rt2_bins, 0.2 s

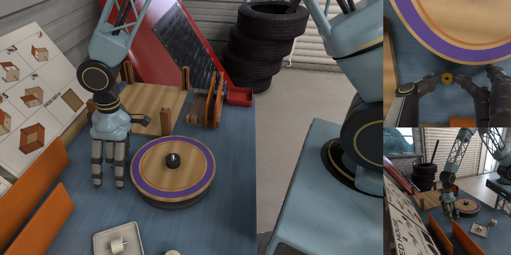R 627 126 846, 0 0 -100, -38 92 1, 24, tips 0 -25 176, 30 95 177, 0 22 178, -30 98 175. Camera 188 466 1383, 39 -67 -64, -86 -51 0

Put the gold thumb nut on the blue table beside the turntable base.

0 128 128 128 128 128 128 239 128 125 129 128 128 128 128 134 130 128 127 128
